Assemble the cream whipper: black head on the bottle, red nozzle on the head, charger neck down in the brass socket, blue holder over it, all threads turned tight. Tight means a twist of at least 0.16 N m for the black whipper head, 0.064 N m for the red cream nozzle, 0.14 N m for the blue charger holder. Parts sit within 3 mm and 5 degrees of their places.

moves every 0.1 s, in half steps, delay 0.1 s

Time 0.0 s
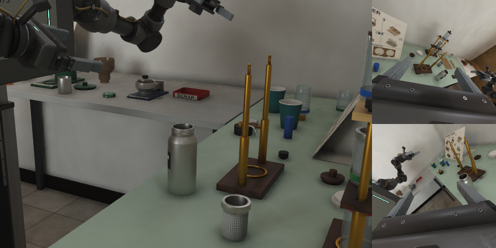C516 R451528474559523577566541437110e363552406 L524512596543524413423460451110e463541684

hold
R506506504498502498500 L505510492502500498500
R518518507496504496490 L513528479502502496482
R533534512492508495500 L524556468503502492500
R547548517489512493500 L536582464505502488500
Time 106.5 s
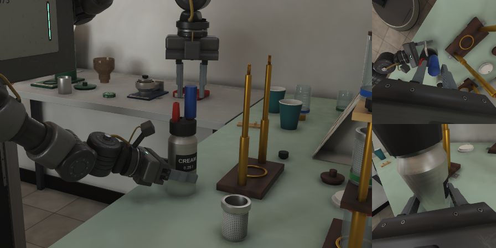C516 R504600494585534540543500409065e415540424 L504555494500600500598500519035e487473553

L500500500500416500500
L500500502500440500500
L500500502500468502500
L500500502500486502500
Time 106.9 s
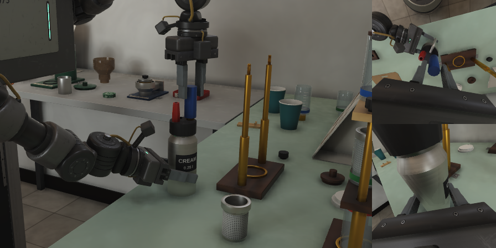C516 R504600494585534540543500409065e415540424 L504555494500600500574500567035e488474554

L500500500500496500500
hold
hold
L500500500500500500464
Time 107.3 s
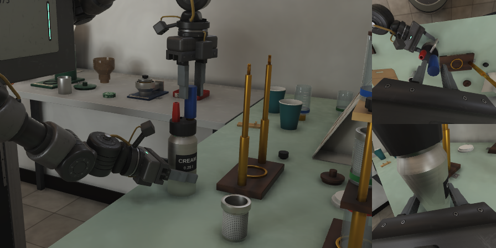C516 R504600494585534540543500409065e415540424 L504555494500600500572500570035e488475554

hold
hold
hold
L500500500500524500500
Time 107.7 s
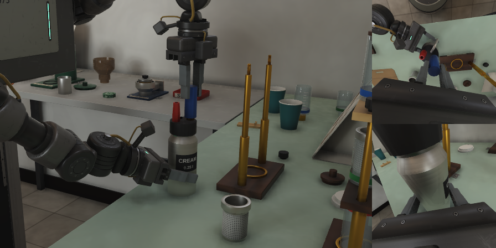C516 R504600494585534540543500409065e415540424 L504555494500600500572500570026e488475553

L500500500500566500500
L498500500500600500500e486476499
L498500500500610500500
L498500500500612500500
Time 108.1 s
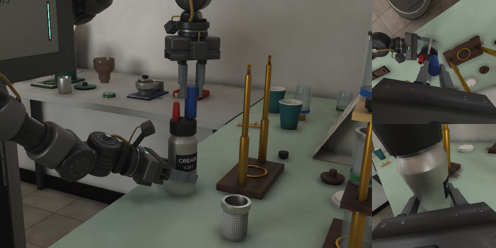C516 R504600494585534540542500409065e415540424 L504555494500600500599500516026e485471553

L500500500500610500500e482474499
L500500500500612500500
L500500500500612500500e494492500
L500500500500612500500
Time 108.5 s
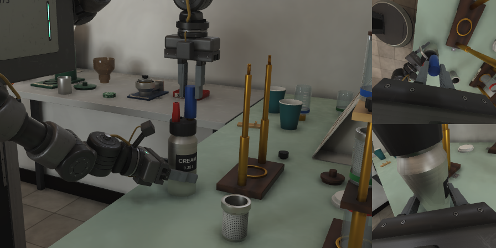C516 R504600494585534540542500409065e415540424 L504555494500600500580500440026e482467553

L502500500500610500500e502502502
L500500500500610500500e504504502
L500500500500610500500
L500500500500612500500e498498502
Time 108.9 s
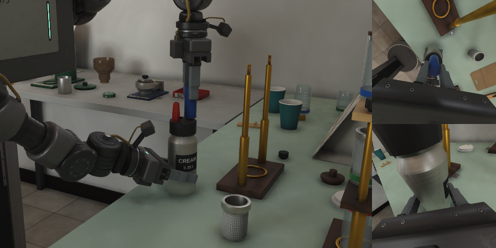C516 R504600494585534540542500409065e415540424 L504555494500600500513500401026e482467553

L500500500500614500500e502504502
L500500500500612500500e504504502
L500500500500612500500e502500502
L500500500500610500500e500500502
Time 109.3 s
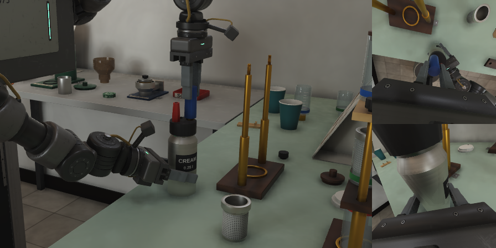C516 R504600494585534540542500409065e415540424 L504555494500600500437500422026e483467553

L500500500500612500500
L500500500500614500500e498498500
L500500500500612500500e502502502
L500500500500612500500e504506502
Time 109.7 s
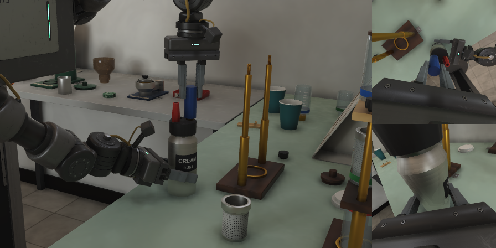C516 R504600494585534540542500409065e415540424 L504555494500600500400500502026e482467553

L500500500500612500500e502502502
L500500500500612500500e500500500
L500500500500612500500e498498500
L500500500500612500500e498498500
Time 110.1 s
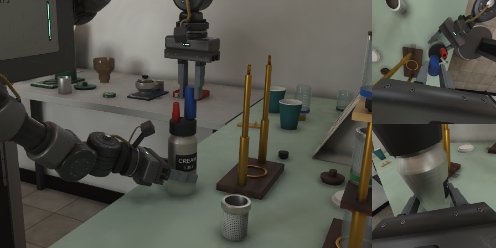C516 R504600494585534540542500409065e415540424 L504555494500600500425500566026e482467553

L500500500500612500500
L500500500500588500510
L500500500500546500509
hold
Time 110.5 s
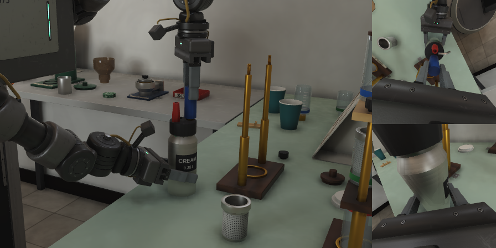C516 R504600494585534540542500409065e415540424 L504555494500600500476500597033e481465552

hold
L500500500500474500500
L500500500500428500500
L500500502500394500500
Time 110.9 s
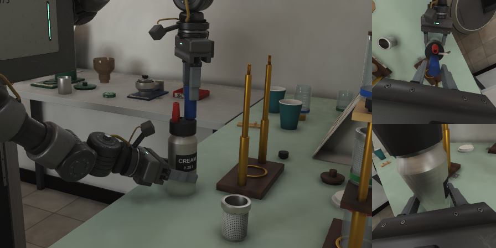C516 R504600494585534540543500409065e415540424 L504555494500600500455500589035e482466553

L500500502500382500500
L500498500500382500500
L500500500500382500500
L500500500500382500500
